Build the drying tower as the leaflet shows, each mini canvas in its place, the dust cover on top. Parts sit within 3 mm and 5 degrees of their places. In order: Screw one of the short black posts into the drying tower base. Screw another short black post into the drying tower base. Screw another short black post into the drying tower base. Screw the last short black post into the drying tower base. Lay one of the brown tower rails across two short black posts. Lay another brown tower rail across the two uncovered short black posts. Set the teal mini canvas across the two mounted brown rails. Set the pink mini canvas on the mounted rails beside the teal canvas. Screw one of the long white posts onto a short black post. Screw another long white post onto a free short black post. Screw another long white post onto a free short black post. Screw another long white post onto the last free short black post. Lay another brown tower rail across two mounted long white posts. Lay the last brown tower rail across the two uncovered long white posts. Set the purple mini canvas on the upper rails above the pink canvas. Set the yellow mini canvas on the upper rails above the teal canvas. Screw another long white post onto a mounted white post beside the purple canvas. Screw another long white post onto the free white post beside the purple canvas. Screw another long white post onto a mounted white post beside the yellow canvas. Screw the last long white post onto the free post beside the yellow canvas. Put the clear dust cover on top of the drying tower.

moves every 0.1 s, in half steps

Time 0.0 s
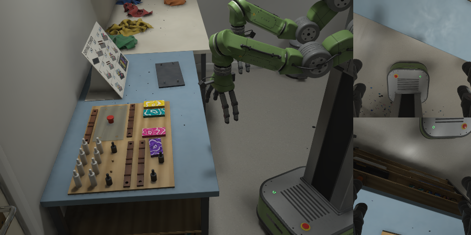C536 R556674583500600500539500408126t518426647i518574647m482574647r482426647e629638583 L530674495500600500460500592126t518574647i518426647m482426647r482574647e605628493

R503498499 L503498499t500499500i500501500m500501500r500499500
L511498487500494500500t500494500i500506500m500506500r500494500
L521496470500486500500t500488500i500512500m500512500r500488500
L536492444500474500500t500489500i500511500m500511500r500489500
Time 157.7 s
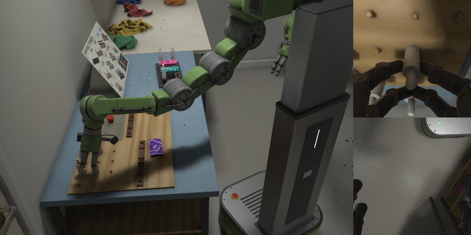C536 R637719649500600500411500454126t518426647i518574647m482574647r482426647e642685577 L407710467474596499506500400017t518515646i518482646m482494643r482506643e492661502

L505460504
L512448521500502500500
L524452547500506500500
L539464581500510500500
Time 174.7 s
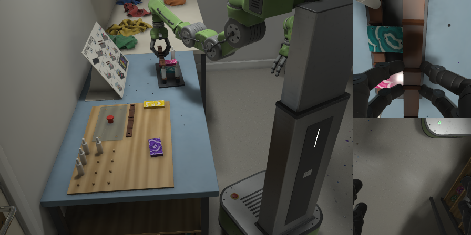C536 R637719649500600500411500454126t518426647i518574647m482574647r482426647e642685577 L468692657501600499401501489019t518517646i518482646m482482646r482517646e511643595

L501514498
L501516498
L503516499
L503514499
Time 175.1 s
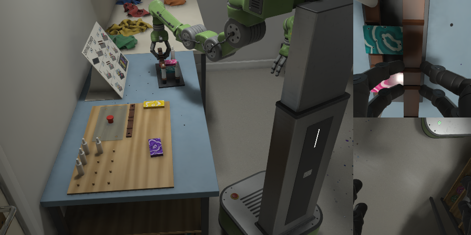C536 R637720649500600500411500454126t518426647i518574647m482574647r482426647e642685577 L468695657501600499401501489019t518517646i518482646m482482646r482517646e511645595

L501508498
hold
L502500496
hold
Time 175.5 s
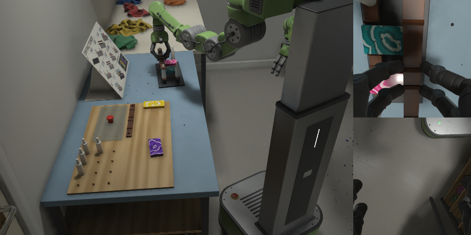C536 R637719649500600500411500454126t518426647i518574647m482574647r482426647e642685577 L468696657500600499401500489019t518517646i518482646m482482646r482517646e511646594

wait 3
L502500496
hold
hold
Lt500496499i500505498m500506498r500495498
L502498496t500499500i500501500m500501500r500499500
Lt500501500i500499500m500499500r500501500
L502494496t500502500i500498500m500498500r500501500
L500482496t500502500i500498500m500498500r500502500
L497468492t500503500i500498500m500497500r500503500
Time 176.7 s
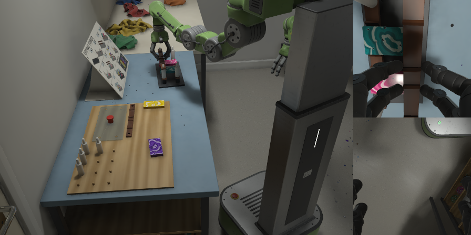C536 R637720649500600500411500454126t518426647i518574647m482574647r482426647e642685577 L468695656500600499401500489024t518520646i518480646m482480646r482519646e512645594

L487462476t500505500i500495500m500495500r500505500
L476468453t500505500r500505500
L462484422m500497500
L454500398500502500500
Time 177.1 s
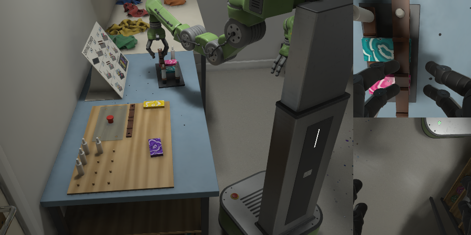C536 R637720649500600500411500454126t518426647i518574647m482574647r482426647e642685577 L463689648500600500401500489034t518525646i518475646m482475646r482525646e510645589

L450512383
L454516378500502500500i500499500m500499500
L460518376r500501500
L463518374498502499500
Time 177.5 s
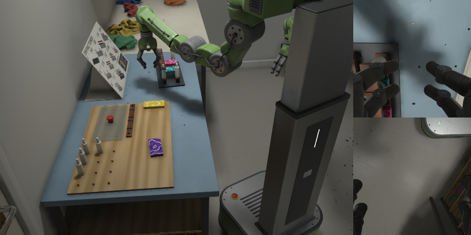C536 R637719649500600500411500454126t518426647i518574647m482574647r482426647e642685577 L454692624500600501400500490035t518525646i518474646m482474646r482525646e509652574

L468518373497504501500
L470518373
L472518373498504499500
L473518372
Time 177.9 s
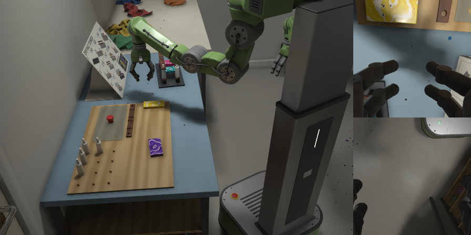C536 R637719649500600500411500454126t518426647i518574647m482574647r482426647e642685577 L448696601500600500400500492035t518525646i518474646m482474646r482526646e510656560

L475518372500502500500
L476518373499502502500
L474516374
L474518374498502499500
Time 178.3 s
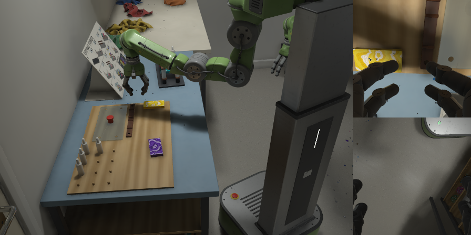C536 R637719649500600500411500454126t518426647i518574647m482574647r482426647e642685577 L441700572500600500400500494035t518525646i518474646m482474646r482526646e512659548

L474524383
L475532395e494508462
L484536428499502502500e497512474
L490536460
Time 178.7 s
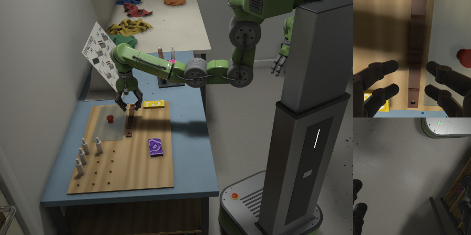C536 R637719649500600500411500454126t518426647i518574647m482574647r482426647e642685577 L436706551500600501400500495035t518525646i518474646m482474646r482526646e510661540

L498524486
hold
L503498499
hold
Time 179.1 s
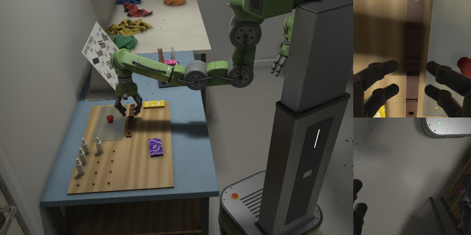C536 R637719649500600500411500454126t518426647i518574647m482574647r482426647e642685577 L435710549500600500400500496035t518525646i518474646m482474646r482526646e510663539

hold
L503498499
hold
L504498502
hold
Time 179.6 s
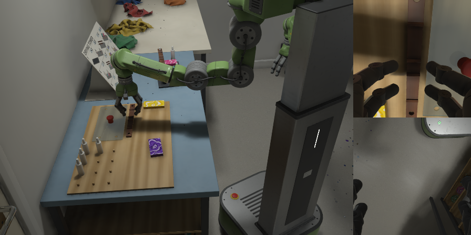C536 R637719649500600500411500454126t518426647i518574647m482574647r482426647e642685577 L436710549500600500400500496035t518525646i518474646m482474646r482526646e511663539

hold
hold
L503516499
L506536501
L506546501
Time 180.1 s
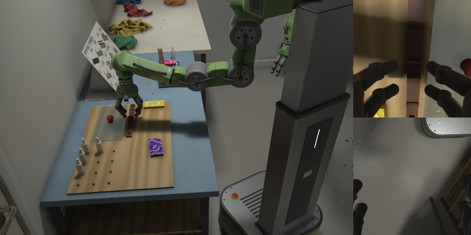C536 R637719649500600500411500454126t518426647i518574647m482574647r482426647e642685577 L436713549500600500400500496035t518525646i518474646m482474646r482526646e511665539

L504540500
L507524499
L512508499500500500500
L513498500
